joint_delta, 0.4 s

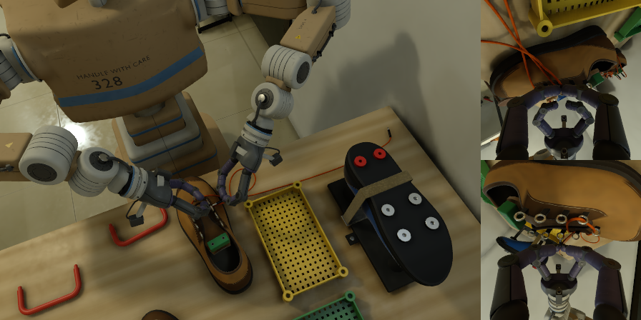R joints 113 17 -93 87 -45 9 -25, 512 42 116, 28 67 -69, -89 -8 -44, 13, tips 0 -15 130, 0 15 131. L joints 113 40 -101 104 -35 6 -25, 518 78 99, 38 -68 -62, 89 8 45, 0, tips 0 9 130, 0 -8 131. Torso joints 300. Base. Camera 802 29 794, -45 15 -88, 42 91 -5

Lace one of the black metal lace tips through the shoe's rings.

R494498496492505502490501t500500500i500499500 L505492475498524493504500t500488492i500519485 B500500500
